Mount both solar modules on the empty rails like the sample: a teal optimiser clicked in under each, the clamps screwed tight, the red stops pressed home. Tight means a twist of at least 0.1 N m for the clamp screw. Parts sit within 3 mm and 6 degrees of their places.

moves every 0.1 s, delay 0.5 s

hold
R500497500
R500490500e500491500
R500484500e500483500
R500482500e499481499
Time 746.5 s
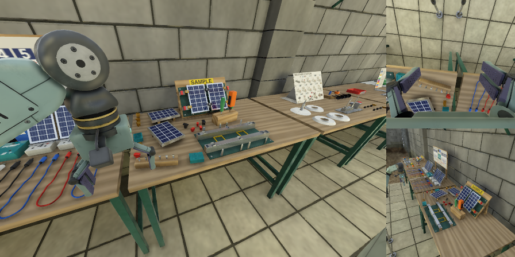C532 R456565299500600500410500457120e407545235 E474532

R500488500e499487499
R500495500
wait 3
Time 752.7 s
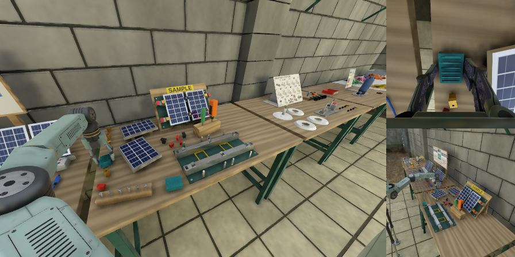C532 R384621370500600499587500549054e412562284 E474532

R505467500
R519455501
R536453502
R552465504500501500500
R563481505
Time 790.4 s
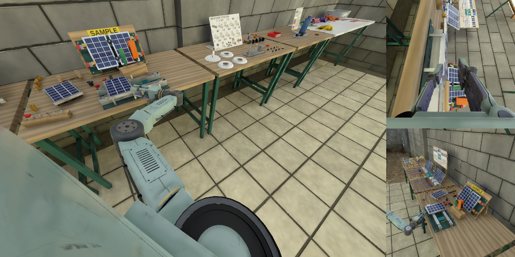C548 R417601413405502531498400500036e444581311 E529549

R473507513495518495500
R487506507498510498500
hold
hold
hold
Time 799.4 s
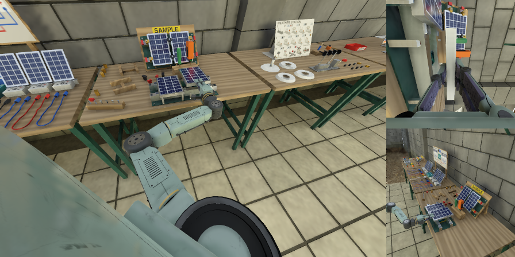C548 R508600425472500596500400499017e451600313 E529549

hold
hold
hold
R500501499503500501500
R500504499504500501500
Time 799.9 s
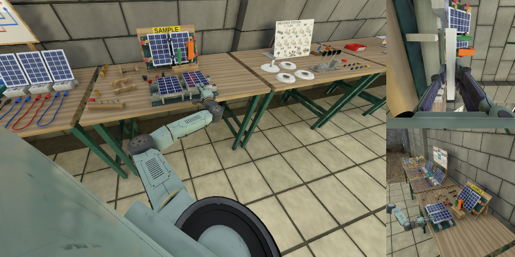C548 R509605425474500596500400500017e452603313 E529549

R500506499
R499505499
R499505500
R500505500
R500504500
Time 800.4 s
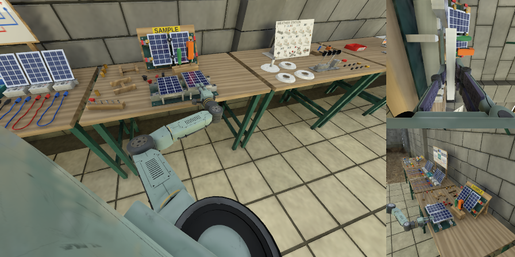C548 R509606425474498596500400498017e452603313 E529549

R500502500
hold
hold
R500500500500500500515
R500499500
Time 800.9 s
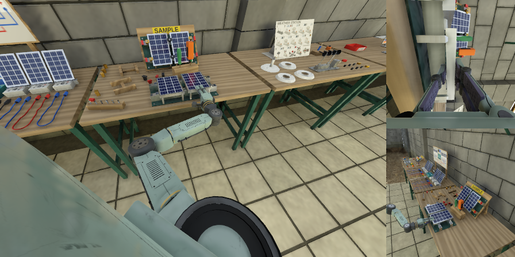C548 R509609425474497596501400497017e452605312 E529549

hold
hold
hold
hold
hold
hold
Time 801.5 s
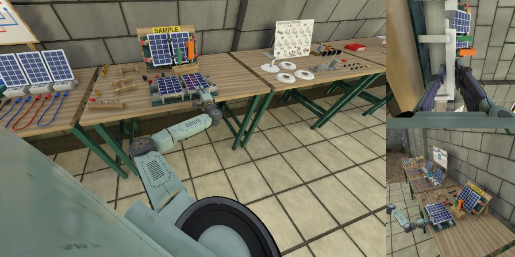C548 R509609425474497596501400497023e452606312 E529549

R504500487
R507499474
R508492470e494500495
R507483475499499500511e494492499
R500469492491497503500e498477508
R493460509481495506500e504461517
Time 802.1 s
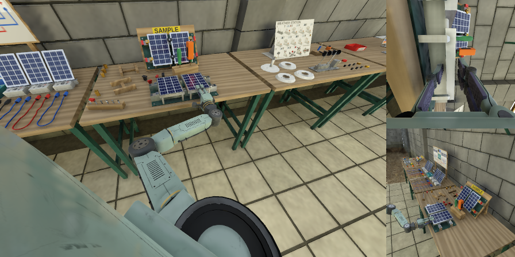C548 R509609424474497596501400497032e452606312 E529549

R491466517470494509500e511450523
R492479515462494510500e521450526
R499489506459496509500e526454524
R508492496457499506500
R521492484457503502500
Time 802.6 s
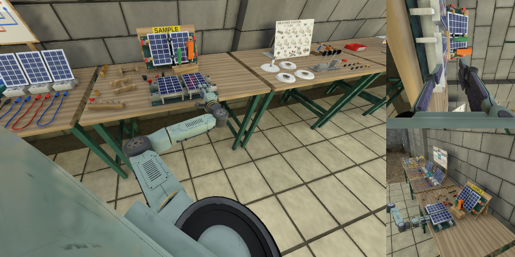C548 R511600414471504596504400505040e449602311 E529549

R534490474457507498500e541461519
R547488464459512494500e538449512
R556485457462515490500e534442504
R561486452465517487500e532448500
R562490452470518485500e527469500
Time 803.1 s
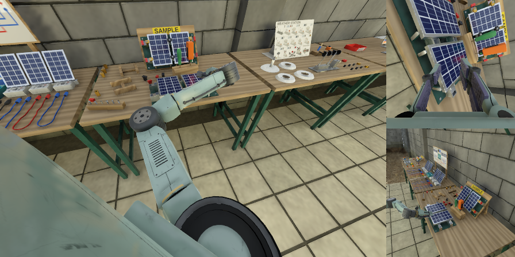C548 R511591418461560570516430569043e461578323 E529549

R555502457476517485500e518490502
R543513465483514488500e510507505
R526519479490509492500e503514505
R510519492495503496500
R502513498
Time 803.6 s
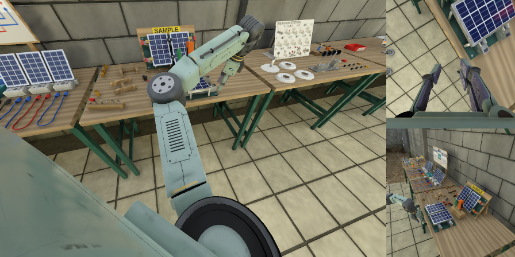C548 R538584397484596521533485593043e480553328 E529549

hold
hold
R500501500
hold
hold
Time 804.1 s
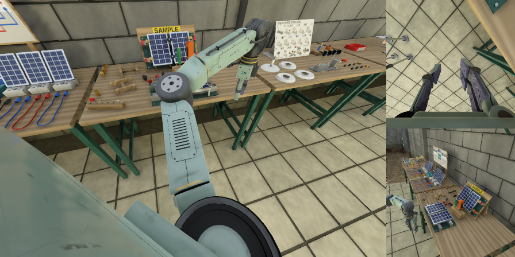C548 R553590384500600500549500587043e485553330 E529549

R499501500
hold
R500501500
hold
hold
hold
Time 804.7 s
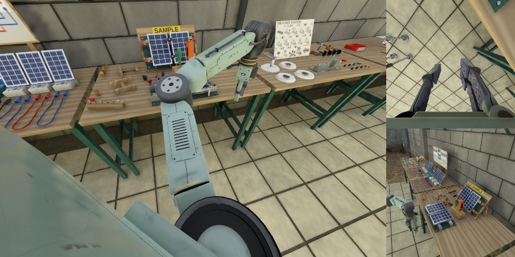C548 R554590384501600500548499588043e485554330 E529549

B502500502
B506501507
B514503514
B522505522
B530506530
B536508537
B542510544
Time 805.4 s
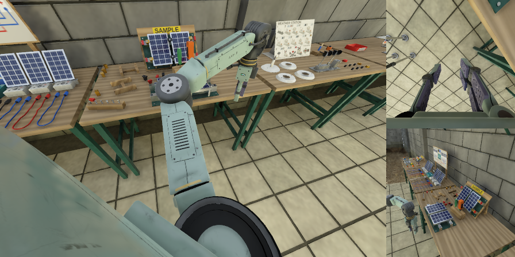C548 R553590384501600500548499588043e485555330 E529549

B548512551
B553513555
B558514561
B562515565
B566517569
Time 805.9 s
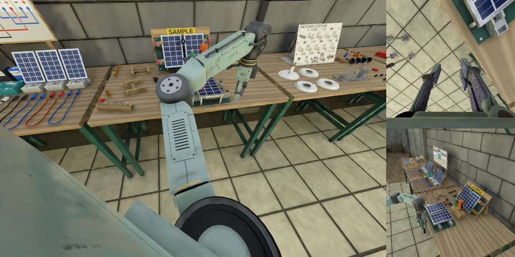C548 R553590384500600501548499588043e486555328 E529549

B567518570
B570518573
B571518575
B570518574
B569519573
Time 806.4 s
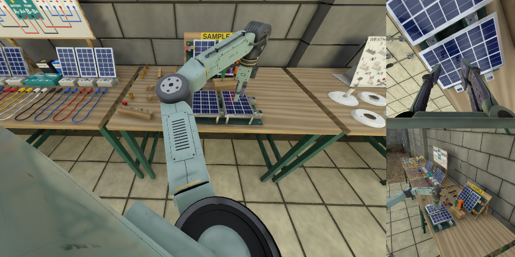C548 R553591384500600500548499588043e487555326 E529549

B567518570
B566517569
B562515565
B558515561
B554514557
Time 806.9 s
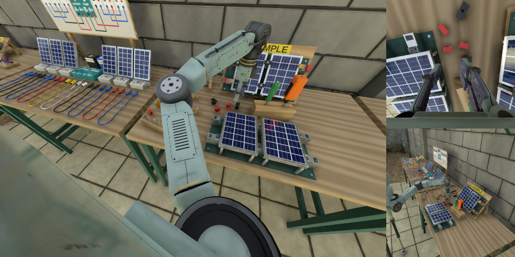C548 R553591384500600500548500588043e487555326 E529549

B549512552
B543510545
B538508539
B530506532
B524505526
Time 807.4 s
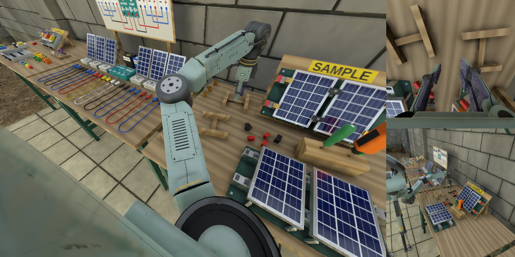C548 R553591384501600500548500588043e487555327 E529549

B517504518
B509502509
hold
hold
E498500
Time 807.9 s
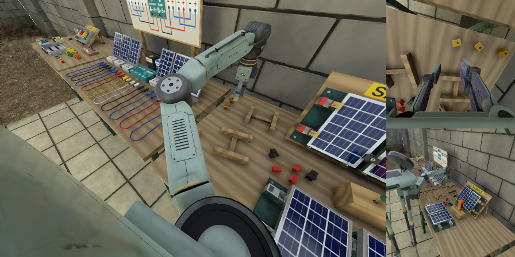C548 R553591384501600500548500588043e486555328 E529549

E484500
E456500
E422500
E394500
E382500
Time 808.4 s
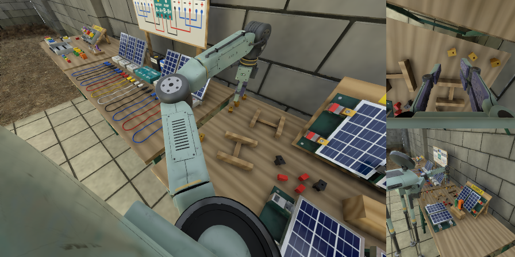C548 R553590384501600500548499588043e485555330 E529549

E389500
E414500
hold
hold
hold
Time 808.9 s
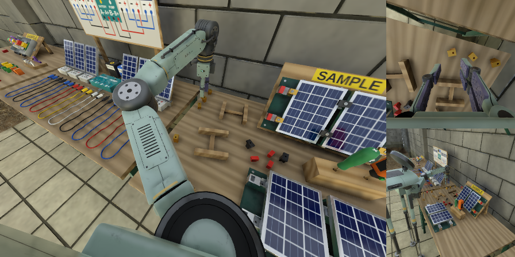C548 R500591394500600501517499599043e453555321 E510549

hold
hold
hold
hold
R495512501
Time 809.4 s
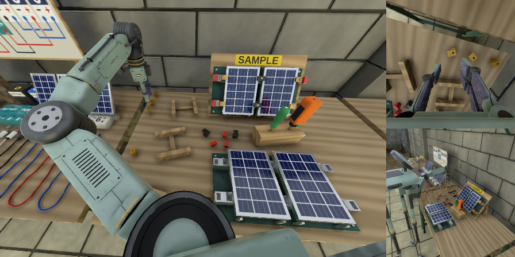C548 R442591384500600501481499598043e423555299 E489549

R491524502
R491525502
R494518501
R497509500
hold
R500500500
hold
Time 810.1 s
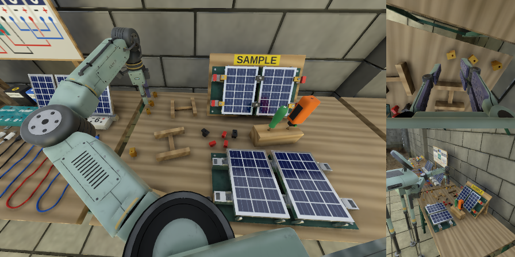C548 R439596384500600501480499598043e422558298 E489549

hold
hold
hold
R499499500
R498499500
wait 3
R500503501499486500500e501497499
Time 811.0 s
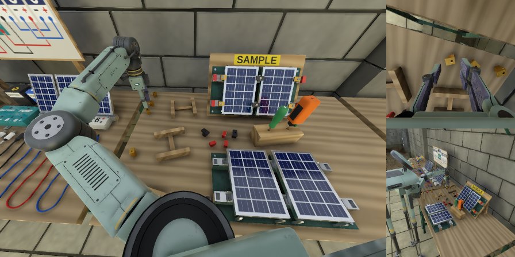C548 R437600385500600501480499598043e421560298 E489549

R500507501499474501500
R500515500499476501500
R500522500500487500500
R499521500500494500500
R500516500500498500473
R500509499
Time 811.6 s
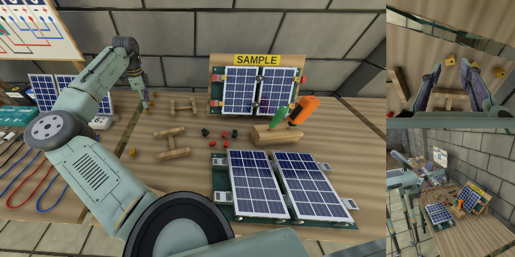C548 R437601385500600500473500596043e421560298 E489549

hold
R499501500
hold
hold
hold
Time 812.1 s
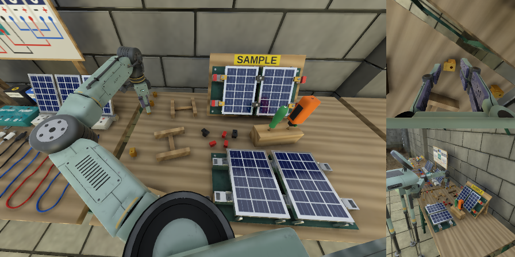C548 R437610385499600499451500587043e420564298 E489549

hold
R501486499500499500500e501490498
R504471497500496500500e503482499
R513460489500493500500e502478496
R525459480500490500500e500471488
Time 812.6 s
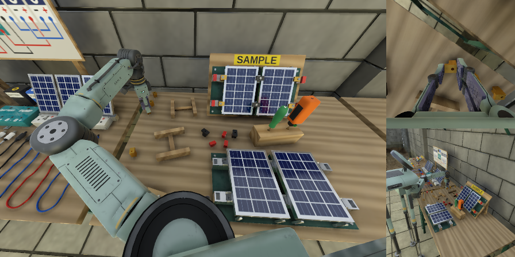C548 R436611385500600500451500587026e420565298 E489549

R536467470500488500500e497467480
R543482463499487499500e495477479
R547493460499486499500e494486480
R548498459499485499500e495490483
R549500458499485499500e496491486
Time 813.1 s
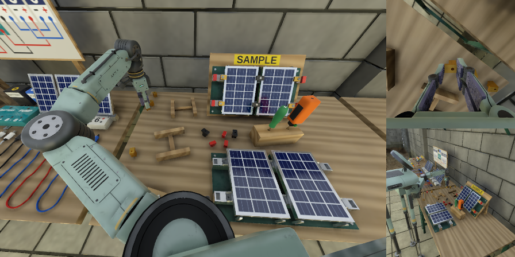C548 R439601383500600500446500584026e420559297 E489549

R549501459499485499500e497496492
R549501459499484499500
R549500460499484499500
R548499460500484499500
R548500460500485499500
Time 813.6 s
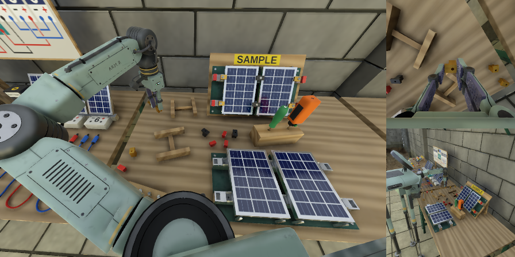C548 R461591364499600500427499569026e418547286 E489549

R549501458499485499500e508498514
R549500459499485499500e510504522
R548500460499486499500e515504528
R549500459499486499500e520503533
R549502459499487499500e525499534
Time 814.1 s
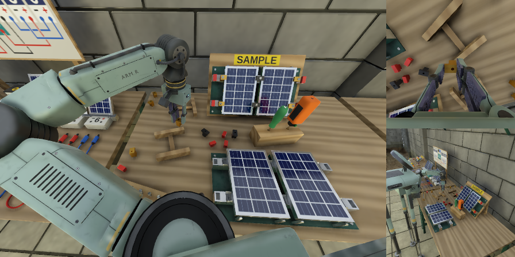C548 R486591342499600500411499545026e419542284 E489549

R545504462499489499500e529501536
R535506471500492499500e525502530
R523508481500495499500e518506523
R512506490499497499500e510510516
R506503495e506512512
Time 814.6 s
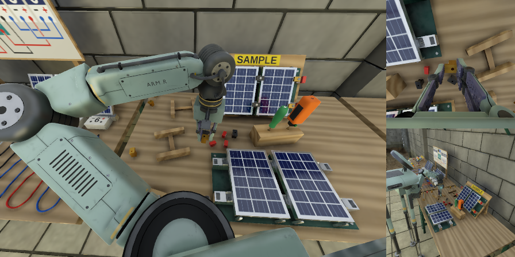C548 R512591320499600500402499519026e426541295 E489549

Re502507506
R501500500
hold
hold
hold
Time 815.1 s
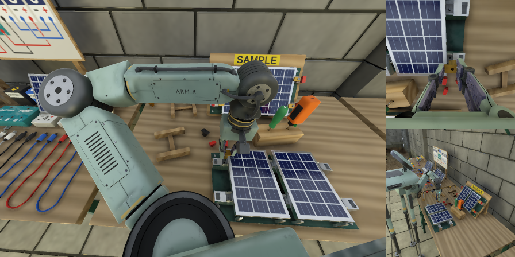C548 R527594306500600500400500506026e437542308 E489549

R501501498499500500500
R503503497498500501500
R502506498498500501500
R501508499
R500509500
R500509500
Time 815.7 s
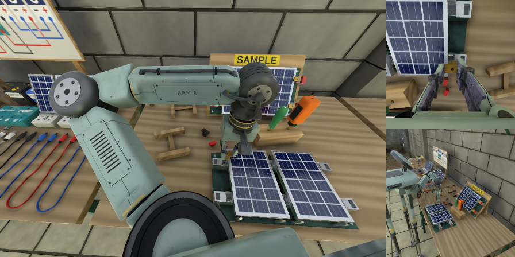C548 R528594306500600499400500506026e438544310 E489549

R500510500
R500509500
R500508500
R500507500
hold
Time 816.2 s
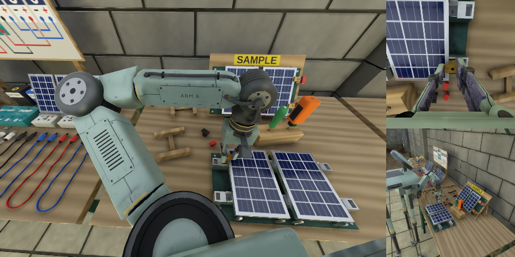C548 R528598305499600497400499506026e439545311 E489549

hold
R500501500500500500511
R500500500
hold
hold
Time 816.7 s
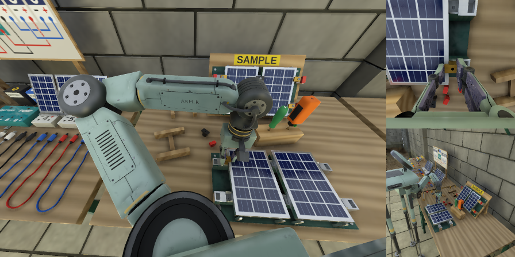C548 R529602305499600497400499506026e439547312 E489549

hold
hold
hold
hold
R496491504500499500500
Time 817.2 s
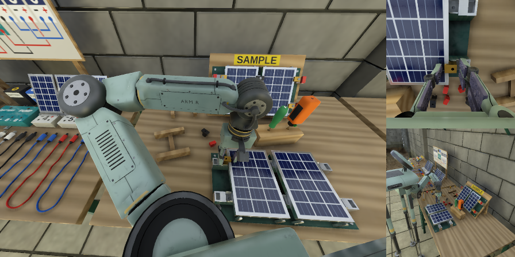C548 R528602305499600497400499506037e439547312 E489549

R490482510500497500506
R477484524500493500500
R464492537500490500500
R457498545500488500500
R455499547501487500500e474512474
R454500548501486501500e478508476
R454500547501485501500e485505481
R454501548501484501500
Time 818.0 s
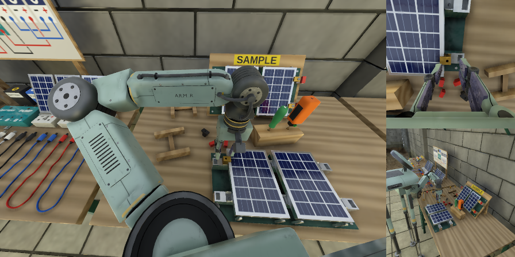C548 R524597310499600497400499500041e434547308 E489549

R453501548501483501500e492501488
R455501547501483501500e497487488
R454500548502483501500e500485492
R453499550502483501500e502493500
R453500550502483501500e504500507
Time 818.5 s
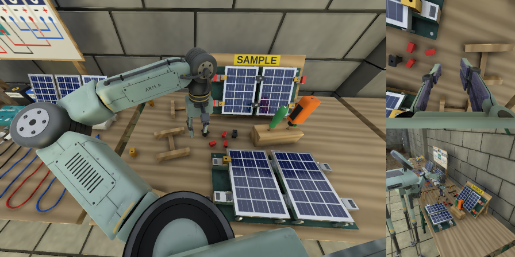C548 R500596335501600497403500476043e421553296 E489549

R455501548502484501500e507501512
R454501549502484501500e510502516
R454501548501485501500e514502521
R454501549501485501500e518503525
R455502548502486502500e521504528
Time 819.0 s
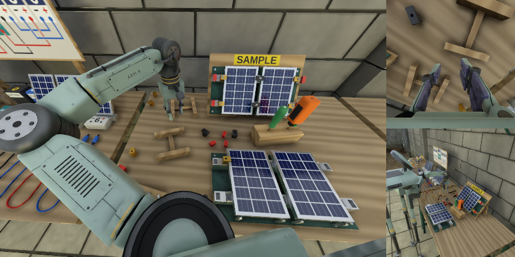C548 R476596361501600498415500447043e420551292 E489549

R457505545502488502500e525505531
R467510535501491501500
R479514524501494501500
R490510513502497502500
hold
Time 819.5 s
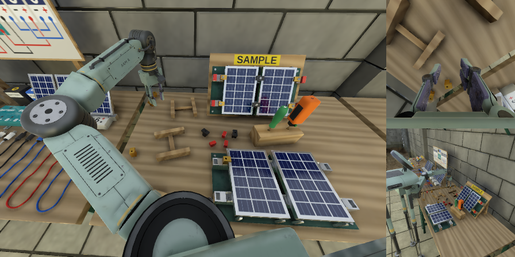C548 R451596386501600499433500425043e426552302 E489549

R500500501
hold
hold
hold
R501513500500498500500
